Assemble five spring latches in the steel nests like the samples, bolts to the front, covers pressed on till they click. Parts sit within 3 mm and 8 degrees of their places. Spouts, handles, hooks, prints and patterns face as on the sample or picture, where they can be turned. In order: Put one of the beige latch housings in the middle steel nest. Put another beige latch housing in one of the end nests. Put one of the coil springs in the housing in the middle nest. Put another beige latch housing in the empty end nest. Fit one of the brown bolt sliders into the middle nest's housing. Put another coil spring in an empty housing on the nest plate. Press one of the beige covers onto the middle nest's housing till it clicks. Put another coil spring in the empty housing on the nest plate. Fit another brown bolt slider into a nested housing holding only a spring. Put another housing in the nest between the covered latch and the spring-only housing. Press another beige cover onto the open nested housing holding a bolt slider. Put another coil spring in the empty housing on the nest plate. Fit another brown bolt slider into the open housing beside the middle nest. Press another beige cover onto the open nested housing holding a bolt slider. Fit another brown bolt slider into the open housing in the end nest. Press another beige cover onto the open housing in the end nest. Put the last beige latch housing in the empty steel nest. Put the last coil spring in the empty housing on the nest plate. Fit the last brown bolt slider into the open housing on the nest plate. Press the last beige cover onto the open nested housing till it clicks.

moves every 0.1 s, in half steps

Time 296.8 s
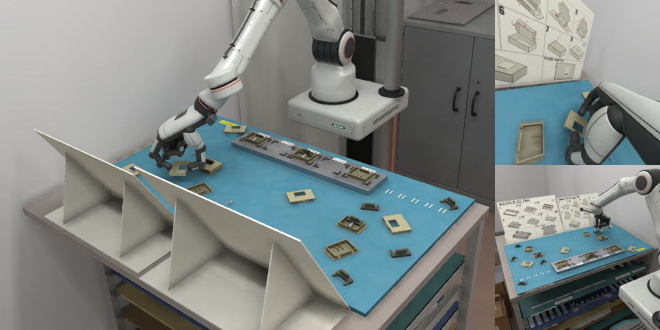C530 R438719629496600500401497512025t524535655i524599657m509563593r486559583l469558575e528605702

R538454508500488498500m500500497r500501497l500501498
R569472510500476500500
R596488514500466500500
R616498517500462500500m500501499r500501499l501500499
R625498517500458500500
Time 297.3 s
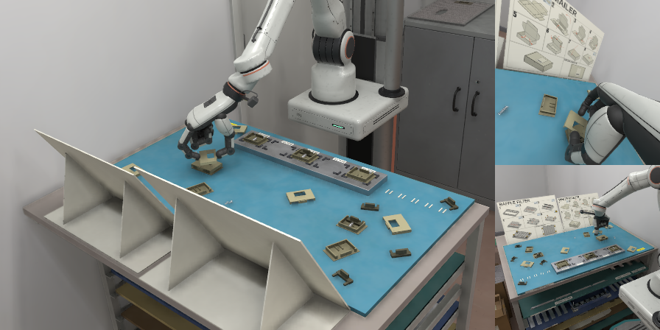C530 R462713632496600499401496484025t524535655i524599657m509564590r486560580l469559572e540595715

R627500519500456498500
R627500519500458498500
R627500517502458498500
R627500517501456496500
R625504517499456496500
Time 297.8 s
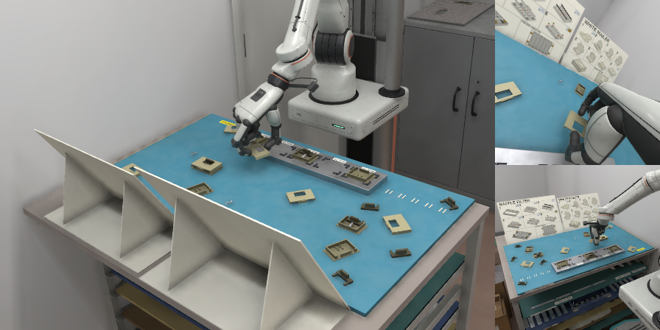C530 R493713635495600498414495450025t524535655i524599657m509564589r486560580l469559572e554588734

R621506518499458496500
R608508516501464496500
R590508513501470496500
R558508506501480496500
R529506503499488496500
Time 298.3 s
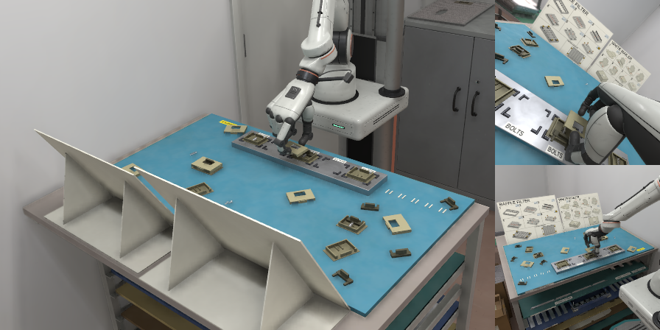C530 R520714639496600497433495426025t524535655i524599657m509564589r486560580l469559572e560587747

hold
R500500502
hold
hold
R502500500500500498500t501506498i501493498l500500501
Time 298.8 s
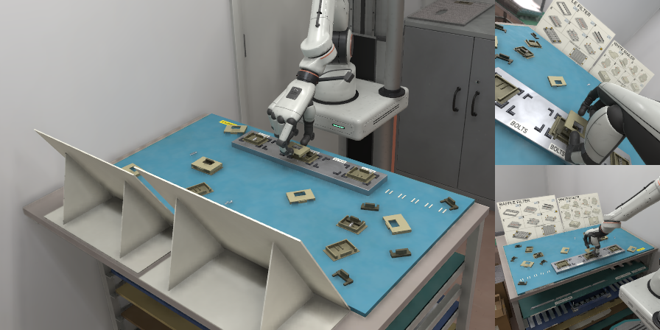C530 R521715639498600497434496425025t524535655i524599657m509564589r486560580l469559572e560587748

R508500501t501512496i502488496m500499502r500500501l501499502
R519500503496498499500t502517494i503483493m500499501
R525500506491496497500r499500500l501500500
R523504506i502482493m500500499r499501499l500501499
R519508503496498499500
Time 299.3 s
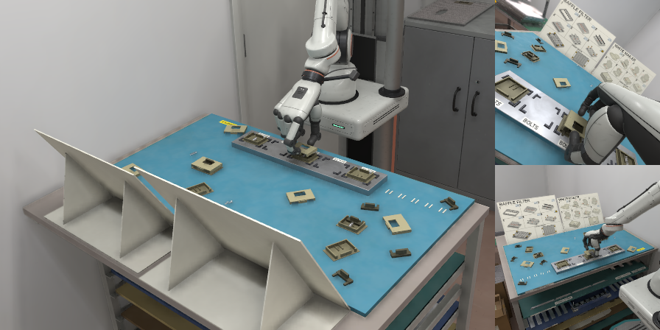C530 R526715639499600492436494424024t524535655i523599657m509563590r485561580l469559573e560587750

R510512500m500501499r500501499
R502514502498500498500
R500512502
R498510502
R498506500
